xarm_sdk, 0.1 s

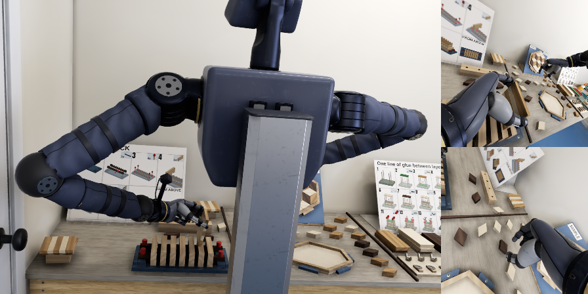R 388 -186 992, 0 0 -100, 73 68 0, 15, tips 15 26 124, 15 68 126, 6 43 74, -10 40 66, -21 39 59. L 227 95 1005, -2 -91 -41, -100 2 0, 84, tips 15 2 124, 24 -96 125, 6 -97 125, -10 -43 56, -22 -42 51. Base. Camera -907 236 1491, 96 -15 -22, -13 -99 9
right.set_servo_cartesian([388.2, -186.1, 991.8, -180.0, -0.1, 132.8])
right.set_gripper_position(134)
right.move_thumb(15.0, 25.6, 124.1)
right.move_index(15.1, 68.2, 125.5)
right.move_middle(6.3, 43.1, 74.0)
right.move_ring(-9.7, 40.3, 66.0)
right.move_little(-21.1, 38.6, 59.4)
left.set_servo_cartesian([226.9, 94.8, 1004.5, 179.5, -65.7, -90.9])
left.set_gripper_position(741)
left.move_thumb(14.9, 2.0, 124.3)
left.move_index(23.7, -96.3, 125.1)
left.move_middle(6.5, -96.9, 125.5)
left.move_ring(-9.9, -43.0, 55.9)
left.move_little(-21.8, -42.2, 50.9)
base.move(0.0, 0.0, 0.0)

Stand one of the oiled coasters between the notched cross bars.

right.set_servo_cartesian([388.9, -186.2, 991.5, -179.9, -0.1, 132.7])
right.set_gripper_position(132)
right.move_thumb(15.2, 25.7, 124.1)
right.move_index(15.0, 67.9, 125.4)
right.move_middle(6.3, 43.2, 74.3)
right.move_ring(-9.7, 40.4, 66.0)
right.move_little(-20.9, 38.6, 59.4)
left.set_servo_cartesian([225.6, 94.3, 1000.6, 180.2, -66.6, -92.7])
left.set_gripper_position(612)
left.move_thumb(16.0, -20.2, 125.1)
left.move_index(22.8, -83.7, 126.1)
left.move_middle(6.4, -87.4, 125.6)
left.move_ring(-10.2, -42.4, 56.2)
left.move_little(-21.5, -42.2, 50.8)
